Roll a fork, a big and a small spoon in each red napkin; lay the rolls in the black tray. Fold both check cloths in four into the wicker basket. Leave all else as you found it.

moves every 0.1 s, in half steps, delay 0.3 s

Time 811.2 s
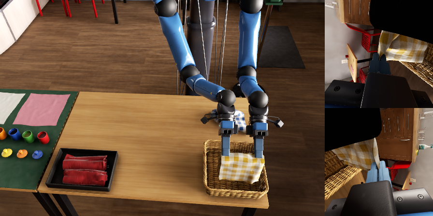C545 R560736414493554416495416446006e532727533 L592736411492555417505584554004e604731535

R494516483 L494516483
R495514481499502502500 L495514481498500500500
R497514480 L495514481
R497512478498500500500 L497514478498500500500
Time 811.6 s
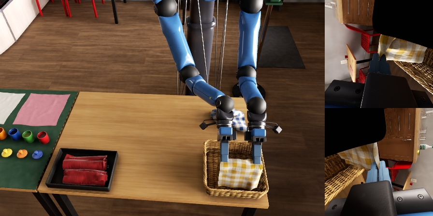C545 R558741410493554416495416446006e531725531 L590741407492554417505584554004e603729533

R496510474 L496510474496500501500
R496512474496500499500 L495510472
R496510474 L496510474498500500500
R494510477 L496510476
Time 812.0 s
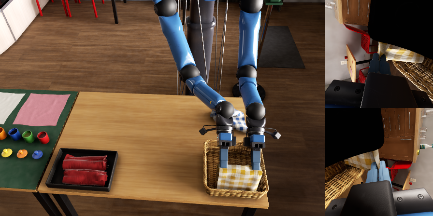C545 R558744406492554416495416447006e531722528 L589744403492554416505584553004e603727531

R497506478 L497508480
R499508486 L497508486
R498508492 L498508492
R498508499502500500500 L500508498502500500500
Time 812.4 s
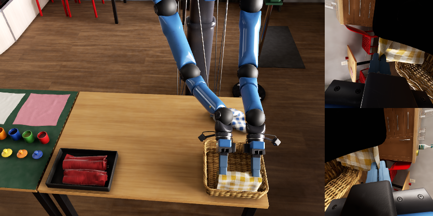C545 R556747399492552415495415448006e531716523 L588747396492552415505585552004e602720525

R499508506504500501500 L501506504504500499500
R501508512506500501500 L501506512506500499500
R502508516508498498500 L502508518506500499500
R503506520508500498500 L501508520508500500500
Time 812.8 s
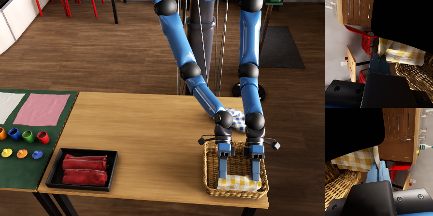C545 R556749398492553416495415447006e531714522 L587749395492553416505584553004e602718524

R501506522508500500500 L501506522510500500500
R502508524510500500500 L502508526510500500500
R502508526512500499500 L502510526510500500500
R502508524512500499500 L502508524512500499500
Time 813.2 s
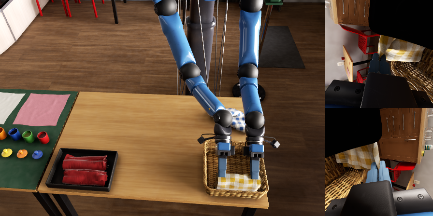C545 R556750401492557418494418443006e531716523 L588750398492557418505582557004e602720525

R499510523512500499500 L501508522512500499500
R501512522512500499500 L501510522512500499500
R501512522515500501500 L501512522514500499500
R501512522515500501500 L503512522514500499500
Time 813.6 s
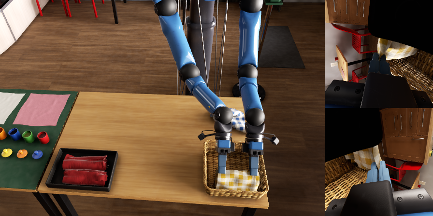C545 R557752406493564424494423436006e531719525 L588752404493564424506577564004e602723527

R501510522512500499500 L501510522514500499500
R502514524514500499500 L502512524514500499500
R500514525514500499500 L502514524514500499500
R500514525514500499500 L502516524514500499500
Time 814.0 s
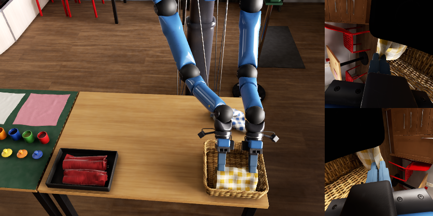C545 R557755412494573432494431428006e531720526 L589755409494573432507569572004e602724528

R502514524514502499500 L502516524514500499500
R502516524514502499500 L502514524514500499500
R502516524515500501500 L502514524515500501500
R502516524515500501500 L502516524515500501500
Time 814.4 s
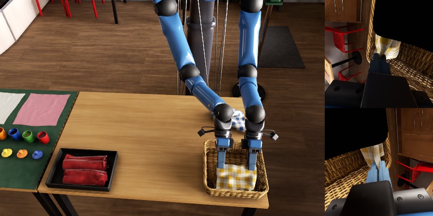C545 R558759417495579440493439421006e531720526 L589759414494580440508561579004e602724528

R502516524514500499500 L504518524512500499500
R500516525514500499500 L502518524512500499500
R500516525514500499500 L502516524514500499500
R501518522512500499500 L501516522514500499500
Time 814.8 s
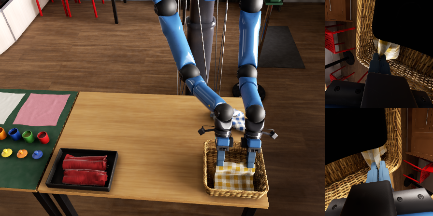C545 R558762422495585447492447416006e531720526 L590762419495585447508553585004e602724528

R501520522512500499500 L501518522514500499500
R501520522512500499500 L501518522512500499500
R501518522512500499500 L501518522512500499500
R501518522512500499500 L501520522512500499500
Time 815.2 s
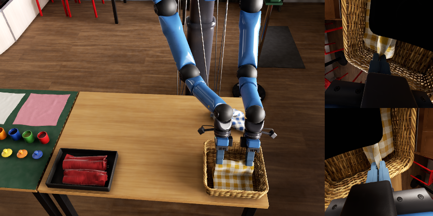C545 R559766427496590456491456411006e531720527 L590766424496590456508544589004e602725529

R501520522512500499500 L503520522512500499500
R501520522512500499500 L503520522512500499500
R501520522512500499500 L501520522512500499500
R501522520512500499500 L501522522512500499500
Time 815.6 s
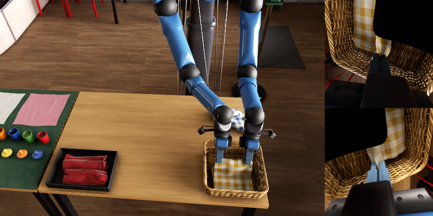C545 R559770432497593464491464407006e531721527 L591770429496593464509536593004e602725529

R501522520512500499500 L501522522512502499500
R501522520512500499500 L501522520512500499500
R501520520510500500500 L501522520512500499500
R500520518510500500500 L502520518510500500500
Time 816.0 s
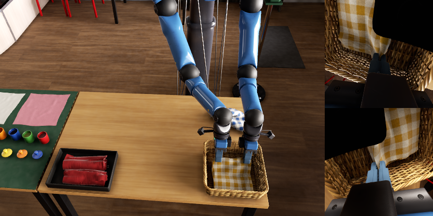C545 R560776437498597474491474404006e531720526 L591776434497597474509526596004e603725529

R502518518510500500500 L502516516510500500500
R501512512508500500500 L501512514508500498500
R500508508 L500508510504500499500
R499504504502500500500 L499506504
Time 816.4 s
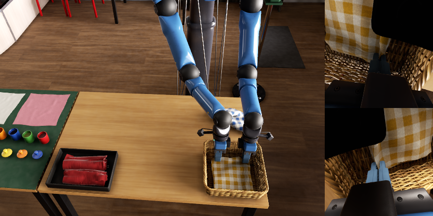C545 R560780441498598481491481402006e531720526 L592780438498598481509519598004e603725529

L500502502502500500500
hold
hold
R500500500500500500503 L500502500500500500510
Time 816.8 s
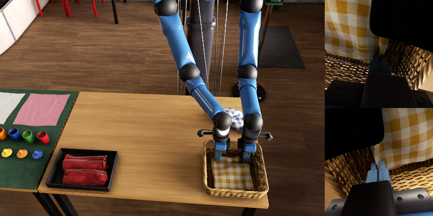C545 R560782443499599485491485402006e531719526 L592782440498599485509515598004e602724528

R500500502500500500517 L500500500500500500520
R501500504502500500500 L500500502502500500500
R499498504504500501519 L501498504506500499521
R499488504508500500500 L499488506508500500500
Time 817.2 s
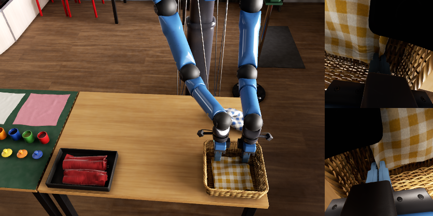C545 R560782443499599485491485402006e531720526 L592782440498599485509515598004e602724528

R502478508510500500500 L500476508510500500500
R501474512510500500500 L500474510510500500500
R501474512510500500500 L501474512510500500500
R500478510508500498500 L500478510
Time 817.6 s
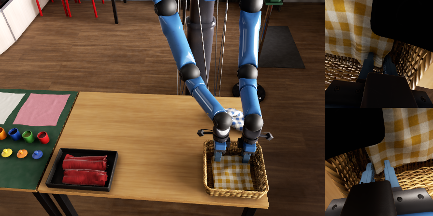C545 R560780444499600491491491401025e531717524 L592780441499600491509509599025e602722526

R500486508 L500486508504500499500
R500492508502500500500 L500492508
R501494506 L501492504502500500500
L501496504
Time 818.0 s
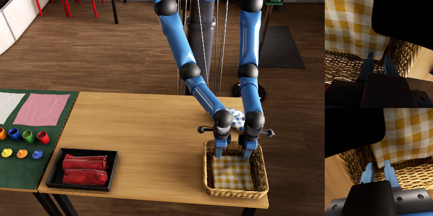C545 R561776447500600496490496401025e531716523 L592776443499600495509505599025e602721525

hold
R500498500
hold
L500500500
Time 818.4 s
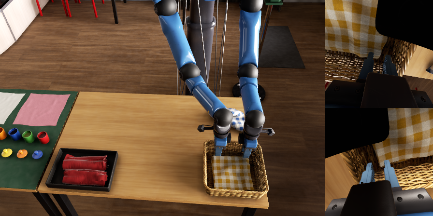C545 R561775447500600497490497401025e531717524 L592774444500600497509503600025e602721525

hold
R500496500 L500496500
R500484500e501482498 L500484500e500486500
R500470500e501464498 L500468500e500468500
R500456502500500500500e500456498 L500456502e500458500
R499448502e500456500 L499448502e500458500
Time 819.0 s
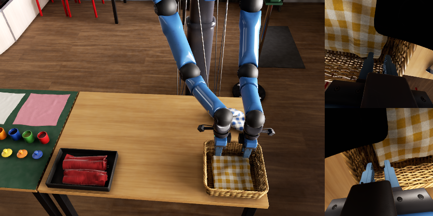C545 R561774447500600497490497401025e531717524 L592774444500600497509503600025e602721525

R499446502e500458500 L499448502e500458500
R500452502e500456500 L500452500e500458500
R500458500e501456498 L500458500e502456500
R500460500e500456498 L500460500e500458500
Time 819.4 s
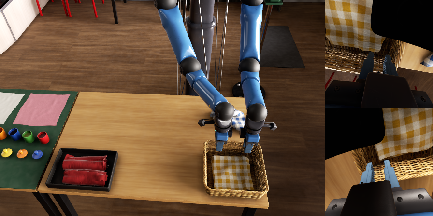C545 R561763447500600497490497401025e531708523 L592764444500600497509503600025e602712525

R500460500e500458500 L500458500e500458500
R500460502e500458500 L500458500e500458500
R500468502e500458500 L500468500e500458500
R499484502e500472500 L500484502e500474500
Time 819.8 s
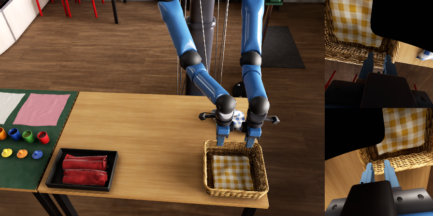C545 R561754447500600497490497401025e531698523 L592754444500600497509503600025e602703525

R498496500 L500496502
hold
hold
hold
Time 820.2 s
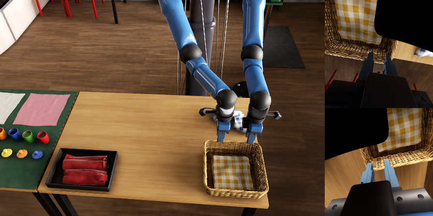C545 R561748448500600497490497400025e531690524 L592748445500600497509503600025e602694525

R501496504
R503498520498500500500
R503500538494500501503
R504502559490500500500
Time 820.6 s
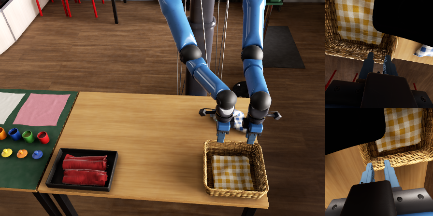C545 R561748448500600497490497401025e531691524 L592749444500600497509503600025e602694525

R505502571488500501505
R506504577488500501500
R506506577488500501500
R508508574488500501500
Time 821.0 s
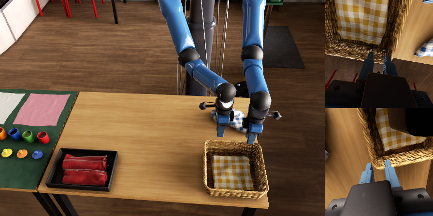C545 R562749459499599490491490401030e529705537 L592749444500600497509503600025e602694525

R509508572488500503503
R511508569490500502500
R510508568490500500500
R510510568492500500500
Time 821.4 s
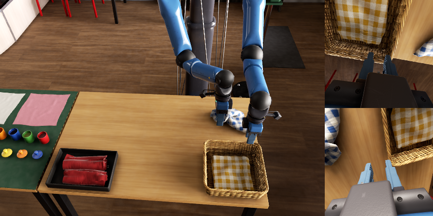C545 R564750474498598481491481402033e527715550 L592748444500600497509503600025e602694525

R512512569494498499504
R514514569494498501500
R514518569496498501500
R512520567498496500500
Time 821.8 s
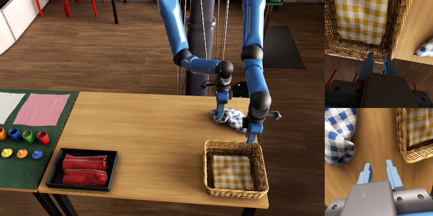C545 R566752489498596474491474404037e524722564 L592748444500600497509503600025e602694525

R511520563498496500504
R512520559
R511520555502498500500
R509520545502496500500
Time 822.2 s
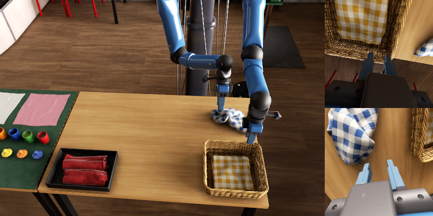C545 R570756504498596470494470405041e520726575 L592748444500600497509503600025e602694525

R507522539502496500500
R506524535504496499500
R509524531504496499503
R509524529504496501500
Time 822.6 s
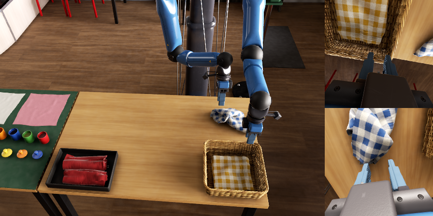C545 R572761516499596471496471404041e515729583 L592748444500600497509503600025e602694525

R508524527504496501504
R509524520504496499500
R508522515
R504516509502498500500
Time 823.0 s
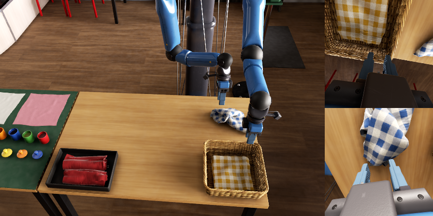C545 R574766522499596473499473404045e514729585 L592748444500600497509503600025e602694525

R503510503
R500504502
hold
R500500500
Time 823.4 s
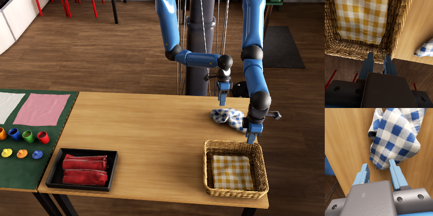C545 R576771525500597475500475403045e513729586 L592748444500600497509503600025e602694525

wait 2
R500504498502504501500
R501508496504510501497
R502514493506514499500
R504516491508516498500
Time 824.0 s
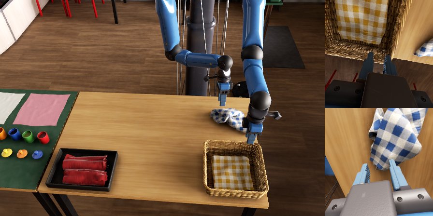C545 R576771525500597476499476403045e513729586 L592748444500600497509503600025e602694525

R502518491508518500500
R501518494506518501497
R501516498506516499500
R502516500506514499500
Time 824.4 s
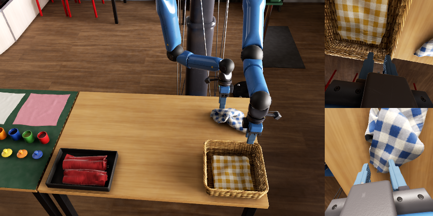C545 R576774523498598481489480403042e515729584 L592748444500600497509503600025e602694525

R502518500504510499500
R500518500504508499500
R500516500504506499500
R502516501502504500500
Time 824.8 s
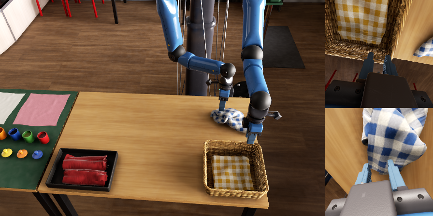C545 R577779522496599485478485404039e517728582 L592748444500600497509503600025e602694525

R500516502502504500500
R500512502502504500500
R500508502
R500506502500502500500
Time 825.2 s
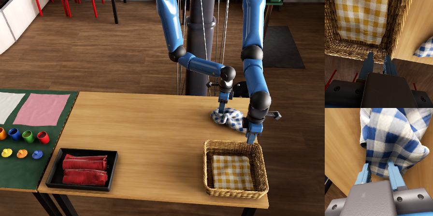C545 R577783523496599488473487405039e518728581 L592748444500600497509503600025e602694525

hold
hold
hold
hold
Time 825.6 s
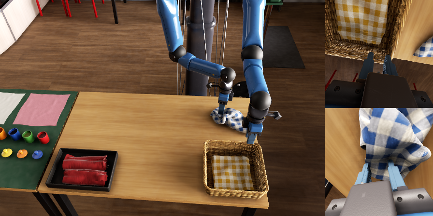C545 R577784523496599488471488405039e518728581 L592748444500600497509503600025e602694525

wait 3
R500504500496502501500
R500508500490504502500
R500506502486506503500
R498504500484506504500
R498502500490504502500
R500502500
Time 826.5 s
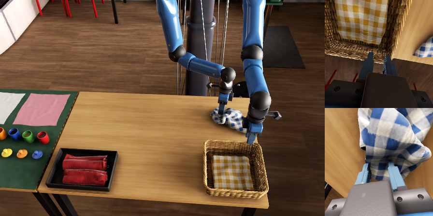C545 R577785523495599485470484406039e518728582 L592748444500600497509503600025e602694525

R500504500
hold
R500504500
hold
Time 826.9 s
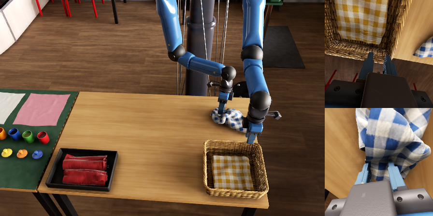C545 R577786523492597478467477408039e517728583 L592748444500600497509503600025e602694525

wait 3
R500506500500500502494
R500506502
R501506506500500500490
R502508508500500500490
R502508508500500500490
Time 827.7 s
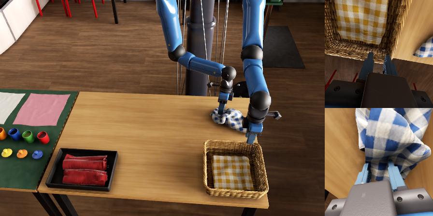C545 R577786523492597478467477408039e517728583 L592748445500600497509503600025e602694525

R502508508500500500490
R500508508500500500490
R500508510
R502508510502500500492
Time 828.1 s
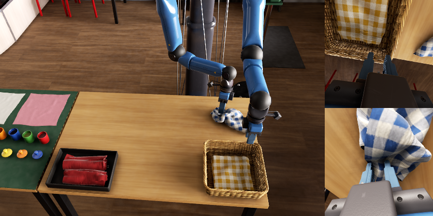C545 R577786524492597478467476409025e517728583 L592748444500600497509503600025e602694525

R502508508
R500510510502500500495
R500510510502500500495
R500510510502500501495
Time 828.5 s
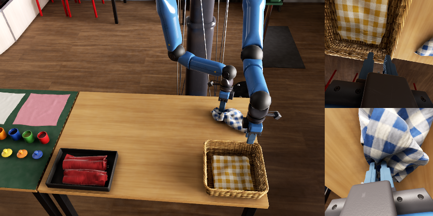C545 R578786525492597477467476409010e517728584 L592748444500600497509503600025e602694525

R500510508502500501495
hold
R499508504
R499506504
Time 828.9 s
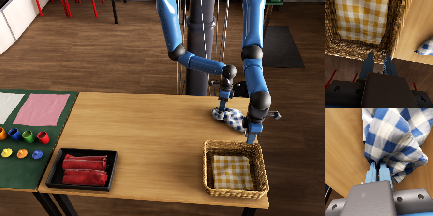C545 R578786526492597476467475409009e517728584 L592748444500600497509503600025e602694525

hold
R499508502504500499500
hold
hold
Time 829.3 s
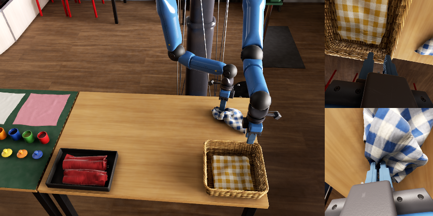C545 R579786527491597476467475409008e517729585 L592748444500600497509503600025e602694525

R499502502
R499496502
R498490500500500500500
R498484499
R498482500
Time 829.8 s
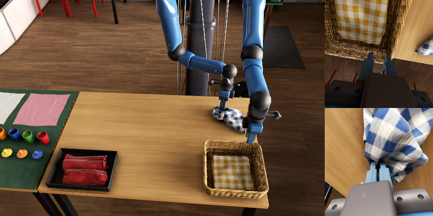C545 R579785527492597477467476409008e517729585 L592748444500600497509503600025e602694525

R500480498500500502500
R499480496499500502500
R501478498498500500500
R501478498498500500500
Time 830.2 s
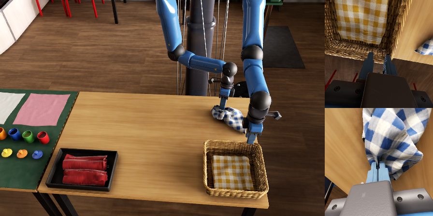C545 R578782527492597477467475409005e516729585 L592748444500600497509503600025e602694525

R500478498498500500500
R500480498498500500500
R500484498498500500500
R500488498498500500500
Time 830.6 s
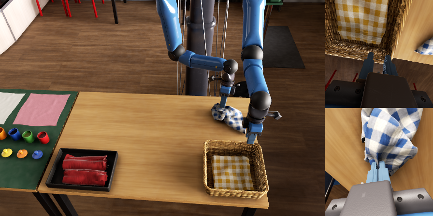C545 R578777526491597476467474409005e517728584 L592748444500600497509503600025e602694525

R500492500
R500496500
R500498500
hold
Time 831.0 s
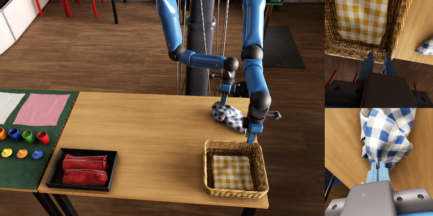C545 R578774526491596475467473409005e517728584 L592748444500600497509503600025e602694525

hold
R500498500 L500498500
R500492500e500494500 L500492500e500492500
R500480500e500480500 L500478500e500478500
R500466500e500466500 L500464500e500464500
R500454502e500460500 L500454502e500458500
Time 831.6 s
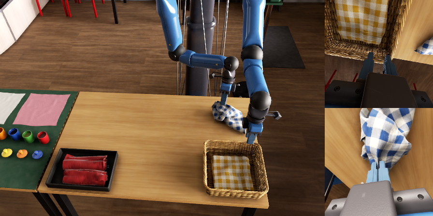C545 R578773526491596475467473409005e518728584 L592748444500600497509503600025e602694525

R500448502e502458500 L500448502e500458500
R500450500e500460500 L500452500e500458500
R500458500e500460500 L500458500e500460500
R500462500e500460500 L500462500e500460500
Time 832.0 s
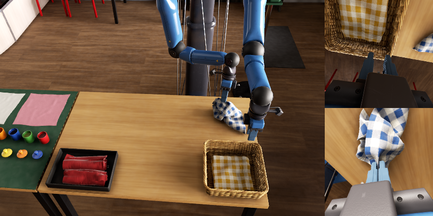C545 R578766526491596474467473409005e518722584 L592741444500600497509503600025e602688525

R500460500e500460500 L500460500e500460500
R498462500e498460500 L498460500e500460500
R498460500e498460500 L498460500e500460500
R500460502e500460500 L500460502e500460500
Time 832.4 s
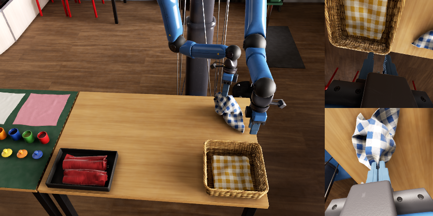C545 R578756526491596474467473409005e518713584 L592731444500600497509503600025e602678525

R500462502e500460500 L500464502e500460500
R500474500e498460500 L500474500e500462500
R500488500e498478500 L500488500e500476500
hold
